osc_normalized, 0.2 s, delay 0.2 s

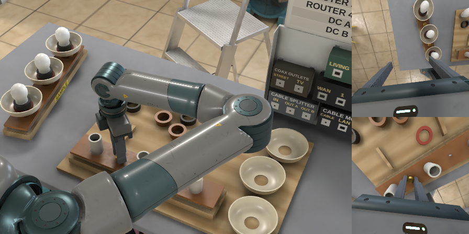R 456 -119 932, 0 0 -100, -66 -75 0, 24. L 564 411 1205, 0 0 -100, 0 -100 0, 128. Base. Camera -264 -633 1917, 65 31 -70, 43 -90 -1

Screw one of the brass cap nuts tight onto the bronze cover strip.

[-0.005, -0.002, 0.000, -0.003, 0.001, -0.673, 0.82, 0.000, 0.000, 0.000, 0.000, 0.000, 0.000, -1.00, 0.000, 0.000, 0.000]
